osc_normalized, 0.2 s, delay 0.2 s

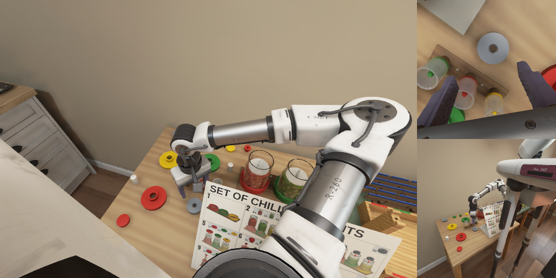R 472 234 117, -2 -7 -100, -88 48 -1, 74. Base. Camera 239 42 672, 59 35 -73, 51 -86 0

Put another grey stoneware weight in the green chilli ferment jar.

[-0.016, -0.003, -0.112, 0.000, 0.000, 0.000, -0.35, 0.000, 0.000, 0.000]
